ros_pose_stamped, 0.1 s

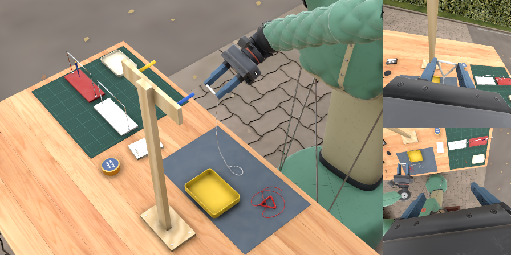R 509 -393 739, 0 0 -100, 0 -100 0, 110. L 593 -96 378, 87 -21 -46, -23 -97 0, 48. Camera 1364 694 1386, -45 -52 -72, -72 69 -5
right_pose: {position: {x: 0.5091, y: -0.3927, z: 0.7389}, orientation: {x: -1.000, y: 0.001, z: 0.001, w: 0.001}}
right_gripper: {position: 0.1100}
left_pose: {position: {x: 0.5929, y: -0.0958, z: 0.3782}, orientation: {x: 0.847, y: -0.100, z: 0.518, w: 0.060}}
left_gripper: {position: 0.0477}

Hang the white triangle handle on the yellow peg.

right_pose: {position: {x: 0.5088, y: -0.3929, z: 0.7391}, orientation: {x: -1.000, y: 0.001, z: 0.001, w: 0.000}}
left_pose: {position: {x: 0.6116, y: -0.0996, z: 0.4321}, orientation: {x: 0.810, y: -0.077, z: 0.579, w: 0.055}}
left_gripper: {position: 0.0384}
